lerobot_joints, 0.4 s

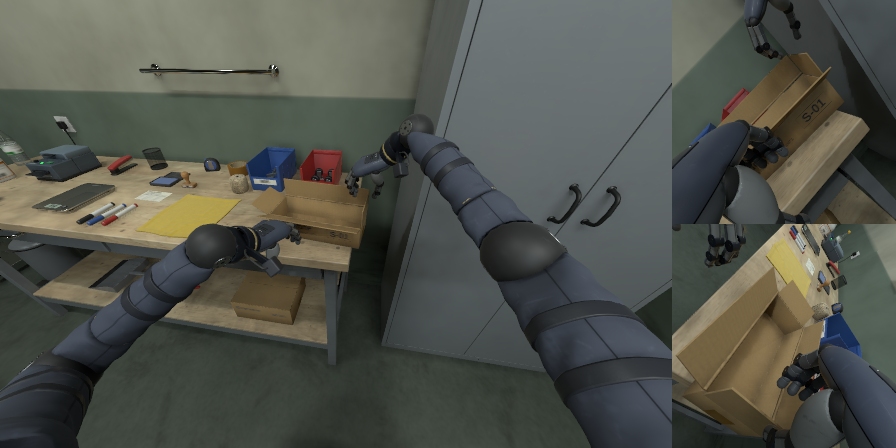R joints 88 -1 -51 35 -103 75 121, 721 23 1075, 29 -3 -96, 11 99 0, 41, tips 14 19 124, 21 75 125, 4 75 125, -12 76 122, -28 78 109. L joints 32 48 -25 131 37 -76 30, 522 202 999, 32 -4 -95, -90 31 -32, 66, tips 15 -6 125, 21 -87 126, 4 -88 125, -12 -88 122, -27 -90 109. Torso joints 675. Camera 136 14 1400, 79 13 -60, 16 -99 0
{"right_j1.pos": 87.8, "right_j2.pos": -0.5, "right_j3.pos": -51.3, "right_j4.pos": 35.3, "right_j5.pos": -102.6, "right_j6.pos": 75.2, "right_j7.pos": 120.7, "right_grip.pos": 43, "right_thumb_x.pos": 14.5, "right_thumb_y.pos": 18.9, "right_thumb_z.pos": 124.1, "right_index_x.pos": 21.0, "right_index_y.pos": 75.3, "right_index_z.pos": 125.0, "right_middle_x.pos": 4.1, "right_middle_y.pos": 75.2, "right_middle_z.pos": 124.9, "right_ring_x.pos": -12.4, "right_ring_y.pos": 75.9, "right_ring_z.pos": 121.8, "right_little_x.pos": -27.7, "right_little_y.pos": 77.9, "right_little_z.pos": 109.5, "left_j1.pos": 31.9, "left_j2.pos": 48.3, "left_j3.pos": -24.9, "left_j4.pos": 130.8, "left_j5.pos": 36.9, "left_j6.pos": -76.5, "left_j7.pos": 29.9, "left_grip.pos": 69, "left_thumb_x.pos": 15.1, "left_thumb_y.pos": -6.3, "left_thumb_z.pos": 124.6, "left_index_x.pos": 21.0, "left_index_y.pos": -86.9, "left_index_z.pos": 125.7, "left_middle_x.pos": 4.1, "left_middle_y.pos": -87.8, "left_middle_z.pos": 125.4, "left_ring_x.pos": -12.4, "left_ring_y.pos": -88.0, "left_ring_z.pos": 121.6, "left_little_x.pos": -27.5, "left_little_y.pos": -90.0, "left_little_z.pos": 108.8, "t1.pos": 674.6}

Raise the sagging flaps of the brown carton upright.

{"right_j1.pos": 84.8, "right_j2.pos": -1.2, "right_j3.pos": -52.1, "right_j4.pos": 33.4, "right_j5.pos": -102.5, "right_j6.pos": 73.1, "right_j7.pos": 118.8, "right_grip.pos": 31, "right_thumb_x.pos": 15.0, "right_thumb_y.pos": 25.8, "right_thumb_z.pos": 124.2, "right_index_x.pos": 21.0, "right_index_y.pos": 68.9, "right_index_z.pos": 125.0, "right_middle_x.pos": 4.1, "right_middle_y.pos": 68.8, "right_middle_z.pos": 124.9, "right_ring_x.pos": -12.4, "right_ring_y.pos": 67.6, "right_ring_z.pos": 121.8, "right_little_x.pos": -27.8, "right_little_y.pos": 71.4, "right_little_z.pos": 109.5, "left_j1.pos": 31.2, "left_j2.pos": 48.2, "left_j3.pos": -25.2, "left_j4.pos": 130.1, "left_j5.pos": 36.2, "left_j6.pos": -75.4, "left_j7.pos": 29.6, "left_grip.pos": 69, "left_thumb_x.pos": 15.2, "left_thumb_y.pos": -5.9, "left_thumb_z.pos": 124.6, "left_index_x.pos": 21.0, "left_index_y.pos": -87.1, "left_index_z.pos": 125.7, "left_middle_x.pos": 4.1, "left_middle_y.pos": -86.9, "left_middle_z.pos": 125.3, "left_ring_x.pos": -12.5, "left_ring_y.pos": -88.5, "left_ring_z.pos": 121.6, "left_little_x.pos": -27.4, "left_little_y.pos": -90.0, "left_little_z.pos": 108.8, "t1.pos": 674.6}
